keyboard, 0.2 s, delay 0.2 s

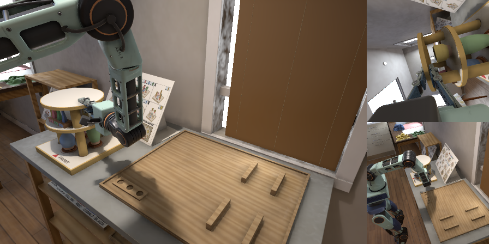R -352 311 778, -73 -3 68, -3 100 2, 12. Base. Camera 539, 1 44 90, 100 -2 0

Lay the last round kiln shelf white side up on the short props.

> f1 k1 l1 z14
